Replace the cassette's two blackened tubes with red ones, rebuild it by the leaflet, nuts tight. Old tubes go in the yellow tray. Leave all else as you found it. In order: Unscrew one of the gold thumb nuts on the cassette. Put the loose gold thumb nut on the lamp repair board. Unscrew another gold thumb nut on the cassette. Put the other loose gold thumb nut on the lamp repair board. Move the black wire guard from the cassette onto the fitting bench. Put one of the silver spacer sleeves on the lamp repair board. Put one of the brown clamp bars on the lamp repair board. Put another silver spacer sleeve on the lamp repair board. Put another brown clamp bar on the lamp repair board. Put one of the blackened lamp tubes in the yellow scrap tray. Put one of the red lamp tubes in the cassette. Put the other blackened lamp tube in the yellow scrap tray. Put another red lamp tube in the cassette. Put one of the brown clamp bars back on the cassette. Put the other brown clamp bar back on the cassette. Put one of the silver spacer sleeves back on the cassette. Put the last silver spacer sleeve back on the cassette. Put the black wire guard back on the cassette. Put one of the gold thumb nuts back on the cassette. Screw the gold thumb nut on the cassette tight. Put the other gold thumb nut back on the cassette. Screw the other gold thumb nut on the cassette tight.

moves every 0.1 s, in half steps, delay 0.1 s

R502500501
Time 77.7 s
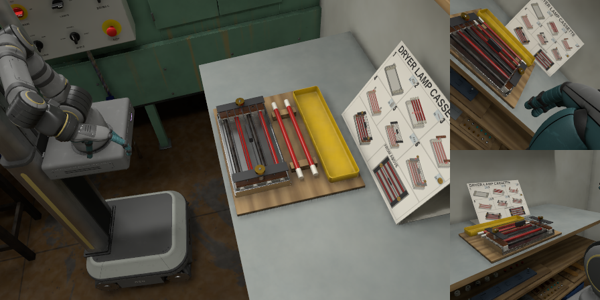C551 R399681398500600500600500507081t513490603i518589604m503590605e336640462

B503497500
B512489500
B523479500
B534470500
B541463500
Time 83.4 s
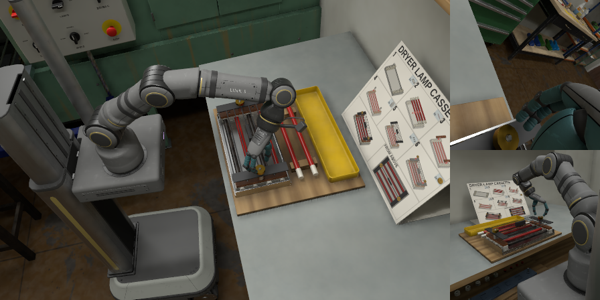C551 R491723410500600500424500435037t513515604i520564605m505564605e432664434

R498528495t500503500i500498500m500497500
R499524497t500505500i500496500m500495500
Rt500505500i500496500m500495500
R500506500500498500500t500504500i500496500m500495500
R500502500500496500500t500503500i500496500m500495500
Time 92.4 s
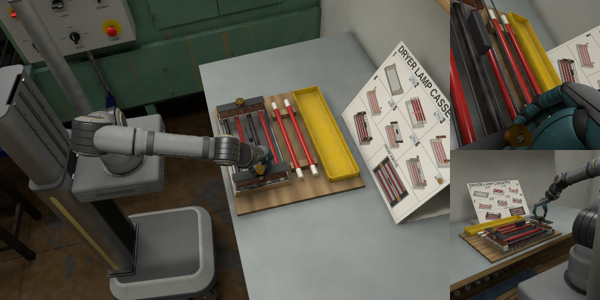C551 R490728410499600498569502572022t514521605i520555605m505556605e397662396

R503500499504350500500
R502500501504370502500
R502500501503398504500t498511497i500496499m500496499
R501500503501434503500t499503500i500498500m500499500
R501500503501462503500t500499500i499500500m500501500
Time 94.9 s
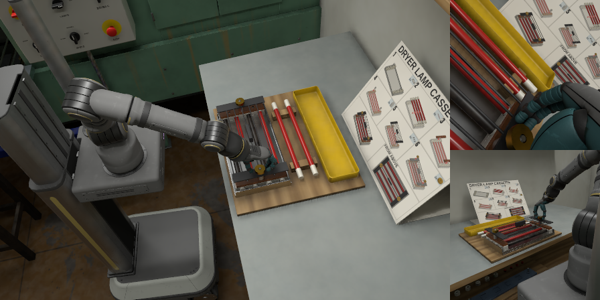C551 R490728410498600500600502499035t513515604i520562605m506563605e396646418

R501490498499608497500m500501500
R503490499499606497500i500501500
R503492499496614498500
R504494497495624497500
R504498495494632499500e565522513
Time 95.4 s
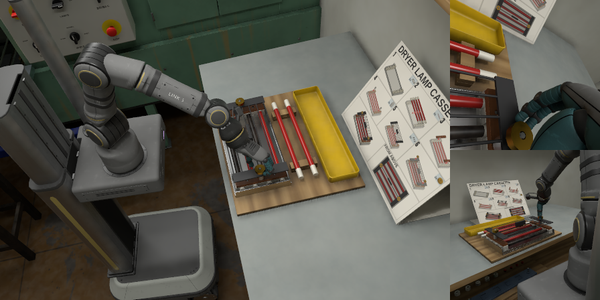C551 R490728410499600503573503431036t513515604i520563605m506563605e401643435

R504500495494638499500
R504502497496640500500
R503502499495640502500
R502502501496640503500
R501504503498638504500t500501500i500499500m500499500
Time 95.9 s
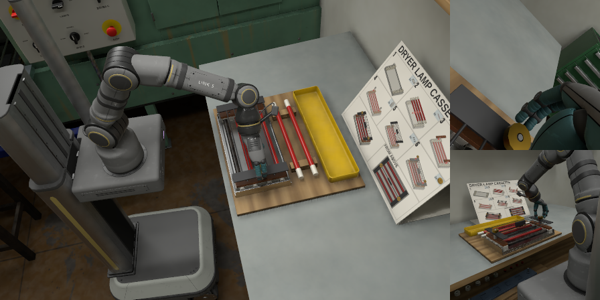C551 R491728410501600501498501400036t513515604i520563605m506563605e414648435

R499502502498624504500t500505500i500495500m500495500
R499502502498604504500e570572489
R499500502499552502500i500495500m500495500
R500500500499496502500t500503500i500495500m499500500
R500500500500436500500t500503500i500501500m500501500
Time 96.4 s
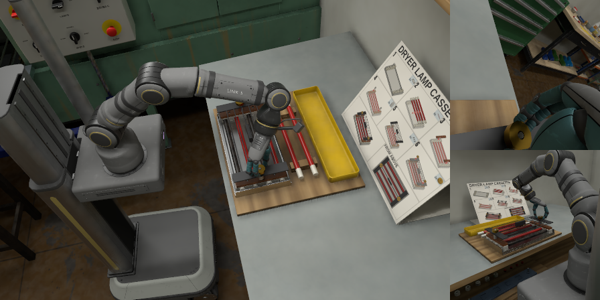C551 R491728410500600500434500425027t513520604i520559605m506559605e430662435

R499500502500392500500t500503500i500501500m500501500
R499498502500364500500t499500500i500497500m500499500
R497498501500352500500t500504499i499493499m500496499
R499496502500346500500t501510497i499491498m500493498
R499496502500346500500t501513497i499492498m500493498
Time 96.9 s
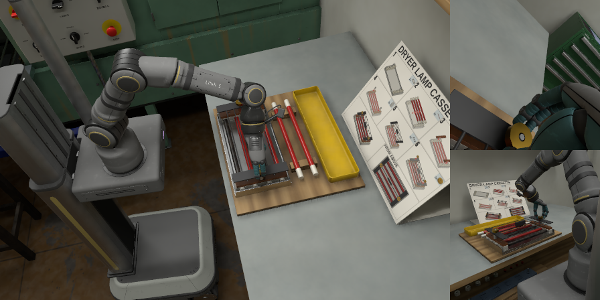C551 R491728410500600500503500400023t513522604i520556606m505559605e418651436

R497494501500352500500
R497494501500362500500t500513496i499493498m500494498
R497496501501372498500i499492498m500493498e441486470
R498496499501382498500t499512497
R501498498501390498500
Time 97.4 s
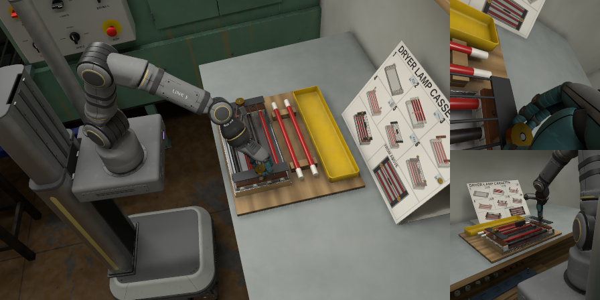C551 R490728410498600501583502445021t514524604i520556605m506559605e401642434

R501500498501390498500
R503498499502378496500
R504496497504362495500
R504494497506352496500
R504494495506346496500
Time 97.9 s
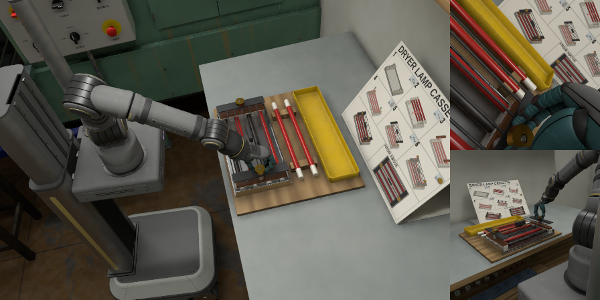C551 R490728410498600498597503523021t512523604i520554605m505557605e396648414

R504496495505346498500
R504498497505346498500t501515496i499496499m500495499
R504500497504346500500
R503500499504354500500
R503500499504374502500
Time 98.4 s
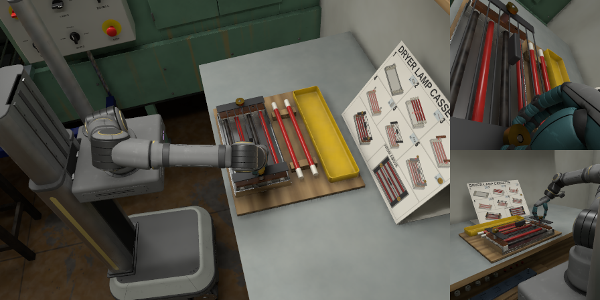C551 R490728410500600499531501595021t516521605i520555605m506556605e406672392

R502500501504404502500t497509498i500496499m500498499
R504500502502440501500t499501500i500499500m500499500
R503500504502468501500t499498500i499500500m500501500
Rt499498500i499501500m500501500
Rt498498500i500502500m500502500
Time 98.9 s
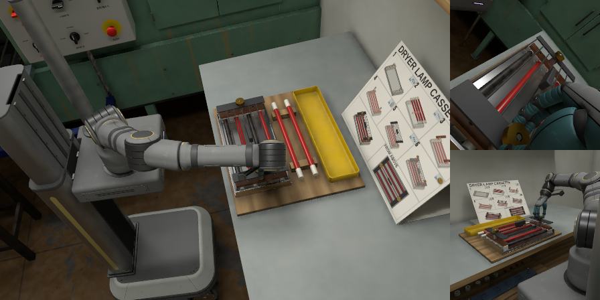C551 R491728410501600500478500597025t517519605i520557606m506557605e422682398

R500500500t498498500i500502500m500503500
Rt497495500i500506500m500505500
R500500500499500502500t496496500
Rm500503500
Rt498500500
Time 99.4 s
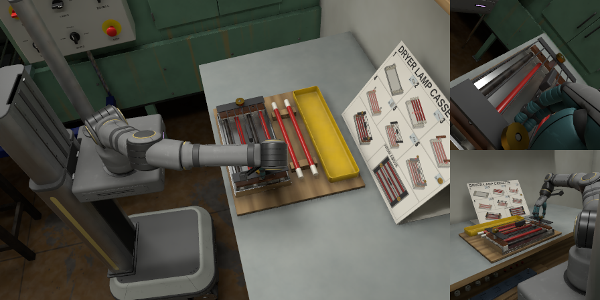C551 R491728410500600500477500597036t514514605i520563606m506562605e423682398

hold
R498500499500508500500
R498500499500530500500
R498500499500558500500e442476464
R500498500500592500500t500501500
R500496500501616498500
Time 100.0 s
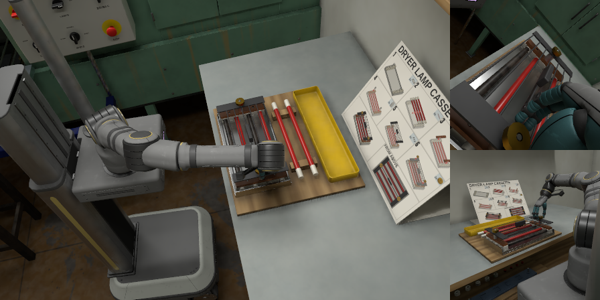C551 R491728410500600499494501600036t513515605i520563606m506563605e416679394

R500496500501632498500
R497498501501638498500
R499498502503640499500
R497498501503640499500
R500500500502640501500
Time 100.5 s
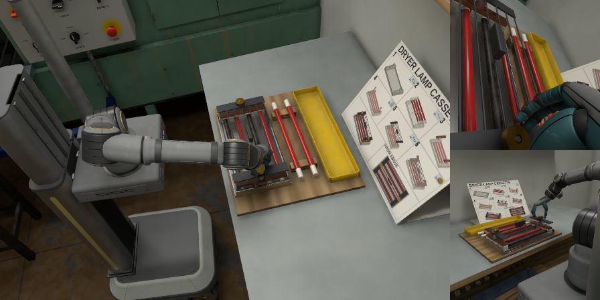C551 R491727410499600499573501569035t513516605i520563606m506563605e397661396

R498500499500636500500
R498500499498628499500
R499496497498618499500
R501492498497610496500
R503490499499606497500
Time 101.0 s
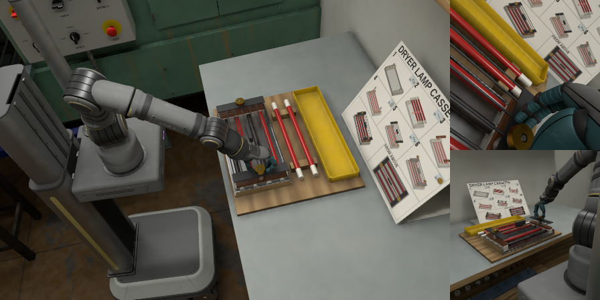C551 R490728410498600500599502488035t513516605i520563606m506563605e398643425

R503490499497606496500
R504492497496616498500
R504494497495626497500e547516522
R506498496494636499500
R506498496494640499500
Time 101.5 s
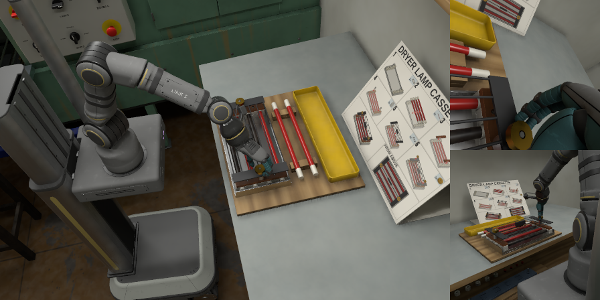C551 R490728410499600502571503429035t513516605i520563606m506563605e402643435

R504500497496640500500
R500502500495640502500
R499504502496640503500
R499502502498636504500t500504500i500496500m500497500
R501502503498620504500t500507500i500494500m500495500
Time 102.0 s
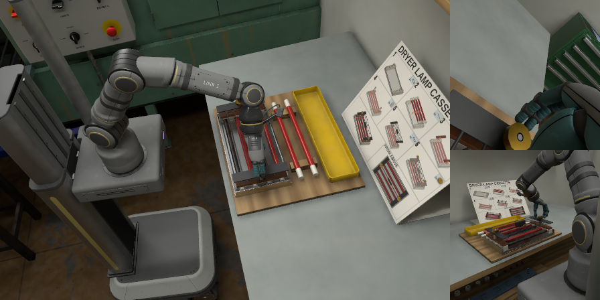C551 R491727410501600501485501401035t513516605i520563606m506563605e419652435

R499500502499594502500i500494500m500495500
R499500502499540502500t500506500i500493500m500495500
R499500502499486502500t500501499i500497499m500499499
R499500502500426500500t501507498i499496499m499497499e453452500
R499500502500386500500t501513496i499494498m499495498
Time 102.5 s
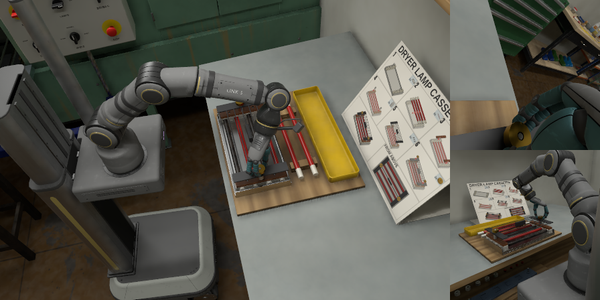C551 R491728410500600500440500420025t513521605i520557606m506558605e428659435

R500498500500360500500t501516496i499491498m500493498
R499498502500348500500t500515496
R499496502500344500500
R499496502500346500500i499492498
R499494502500354500500
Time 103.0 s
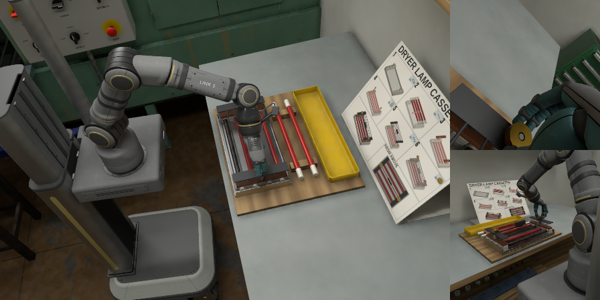C551 R491728410500600500528500404022t513523604i520556606m506558605e408645435

R499494502500364500500
R499496502501374498500e446486468
R500496500501384498500
R501498498501392498500
R503500499501388498500t502513496m499492497
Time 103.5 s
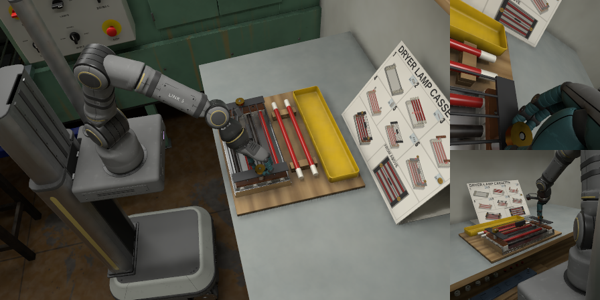C551 R490728410498600500589502454022t512524604i521557606m506559605e399642432

R504500500504374497500
R504496500504360497500
R503494499506350496500
R503494499506346496500
R503496499505346498500
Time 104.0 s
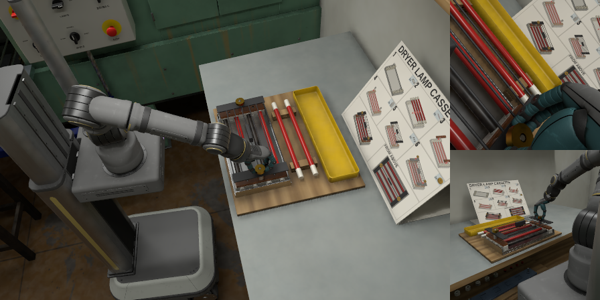C551 R490728410498600498589502546021t512522604i520555605m505557604e396658399

R503498499505346498500t502516496i499494498m501495499
R503498499504346500500
R502498501504358502500
R501500503503378504500
R501500503503412504500t499508498i499496499m500498499
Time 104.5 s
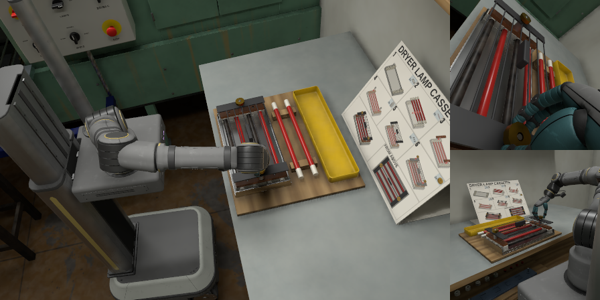C551 R490728409501600499517501598022t515522605i521556605m506556605e411676392

R501500503503446504500t499500500i500499500m500499500
R501500503501472503500t499499500i500501500m500501500
Rt499498500i500501500m500502500
Rt499498500i500502500m500503500
Rt499498500i500503500m500503500
